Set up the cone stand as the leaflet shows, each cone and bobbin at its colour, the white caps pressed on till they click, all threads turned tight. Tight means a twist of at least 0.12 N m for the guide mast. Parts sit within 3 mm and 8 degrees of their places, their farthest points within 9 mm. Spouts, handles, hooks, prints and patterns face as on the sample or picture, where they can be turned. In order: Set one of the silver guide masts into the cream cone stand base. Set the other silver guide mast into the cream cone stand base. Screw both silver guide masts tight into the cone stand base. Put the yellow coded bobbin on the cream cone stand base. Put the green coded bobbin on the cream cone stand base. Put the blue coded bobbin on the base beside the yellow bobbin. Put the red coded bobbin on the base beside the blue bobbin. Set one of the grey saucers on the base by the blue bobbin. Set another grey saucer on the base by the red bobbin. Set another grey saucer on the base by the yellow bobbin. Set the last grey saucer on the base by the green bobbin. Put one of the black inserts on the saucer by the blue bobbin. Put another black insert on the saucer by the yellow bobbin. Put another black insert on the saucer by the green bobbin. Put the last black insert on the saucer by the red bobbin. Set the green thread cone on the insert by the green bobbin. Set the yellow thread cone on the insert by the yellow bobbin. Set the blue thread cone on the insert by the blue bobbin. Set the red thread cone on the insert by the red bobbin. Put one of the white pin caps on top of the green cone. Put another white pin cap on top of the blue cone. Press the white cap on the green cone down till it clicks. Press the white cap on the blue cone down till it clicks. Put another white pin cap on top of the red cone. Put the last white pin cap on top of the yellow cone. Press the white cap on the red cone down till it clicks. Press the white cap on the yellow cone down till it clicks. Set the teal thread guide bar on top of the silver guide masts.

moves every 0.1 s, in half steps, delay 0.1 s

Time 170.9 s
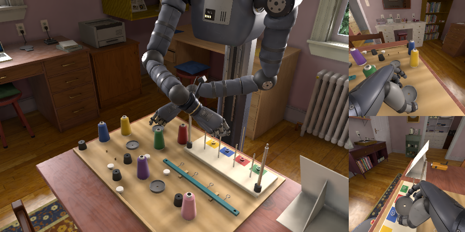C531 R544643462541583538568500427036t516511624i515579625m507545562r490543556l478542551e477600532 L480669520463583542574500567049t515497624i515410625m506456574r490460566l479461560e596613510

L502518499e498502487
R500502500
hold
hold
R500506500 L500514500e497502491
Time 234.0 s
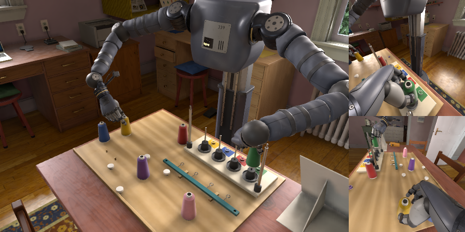C531 R442662512549586511521500402029t515516624i515578625m506543574r490541566l478539560e433583595 L570645434545587521539502408020t515477624i516429625m507455562r490457556l478458551e627589425

R500506500t500504500i500495500 L500554500
Rt500503500i500495500 L500536500
Rt500503500i500495500 L500516500
Rt500504500i500495500
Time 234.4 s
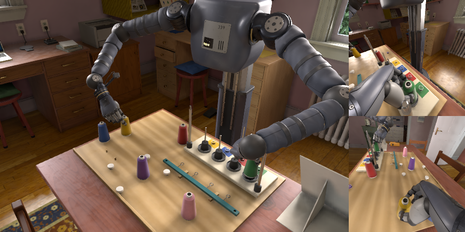C531 R442663512549586511521500402022t515521624i515572625m506543574r490541566l478539560e433584594 L570655434545587520539502408020t515477624i516429625m507455562r490457556l478458551e624594426

Rt501500500i500499500
Rt501505499i501494499m500500499r500500499l501501499
Rt501511498i501488497m500500497r500500497l501501497 L500502500
Rt501514497i502485496 Lt502486497
Ri501487497m500500497r500500497l500500497
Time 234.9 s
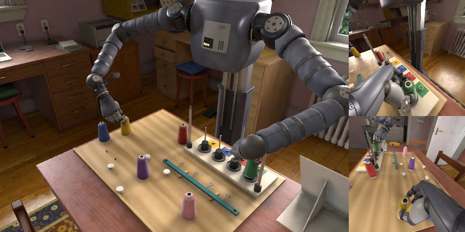C531 R442663512549587511521500402020t515522624i515570625m506543573r490541565l479539558e433584594 L570655434545587520539501408020t515477624i516429625m507455562r490457556l478458551e624594427

Rt501515497i502486497m500500497r500500497 L500504500
Rm500500497l500500498
Rm500500497r500500497l501501498 L500508500
Rm500500497l501501498 L500510500t502489498i501511498
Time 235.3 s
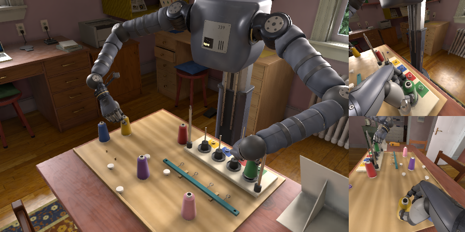C531 R442663512549587511521500402019t515523624i516570625m506544569r490541561l479540555e433584594 L570655434545587520539501408020t515477624i516429625m507455562r490457556l478458551e624594427

Rm500500497r500500497l500501498 L500512500t500496499i500504499
L500512500t500501500i500499500
Rm500501497r500501498l500501498 Lt499502500i500498500
L500504500t500503500i500497500
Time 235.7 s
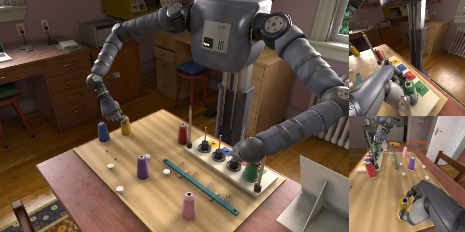C531 R442663512549587511521500402019t515523624i516570625m506544565r490541558l479541553e433584594 L570657434545587520539501408022t515478624i515428626m507455562r490457556l478458551e624595427

Lt500504500i500496500
Rm500501499r499501499l500500499 Lt500507500i500494500m500501505r500502504l501502502
Lm500502507r500501503l500501503
Lm500501509r500502507l501502506
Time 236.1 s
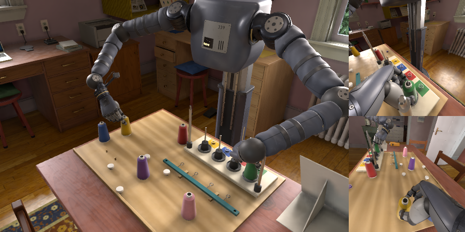C531 R442663512549587511521500402020t515523624i516570625m506545563r490542557l479542551e433584594 L570658434545587520539501408028t515483624i515423626m507455563r490457557l478459552e624595427

R500500500 Lr500500504l500500504
R502488501 Lm500500504r500500502l500500502
R507470498500498500500 Lm500500502r500500502l500500502
R524446490500496500500 Lm500500502
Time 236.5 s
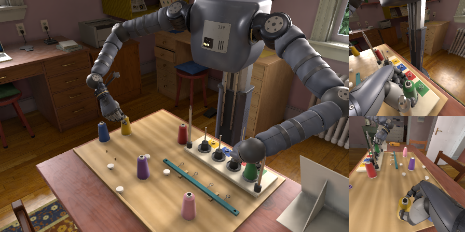C531 R442662512549586511521500402020t515523624i516570625m506545563r490542556l478541551e433584595 L570658434545587520539501408033t515486624i515421626m507457572r490459562l478460557e624595427

R543426482500494500500e494460513 Lr500500502
R559416476500488500500 Lr500500502l501500501
R567414472500482500500
R570416469500478500500 Lr500501501
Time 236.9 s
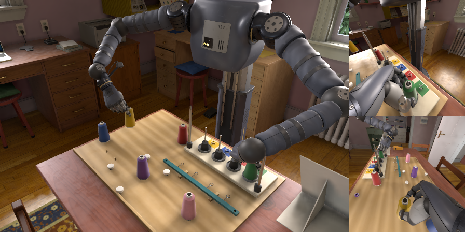C531 R450647509548587513526500404020t515523624i516570625m506545563r490542556l478541551e432577596 L570657434545587520539501408033t515486624i515421626m507457574r490459565l478460559e624595427

R570418467501478498500 Lr500501501l500501501
R572418469501478498500
R574418470500478500500
R576420469500478500500
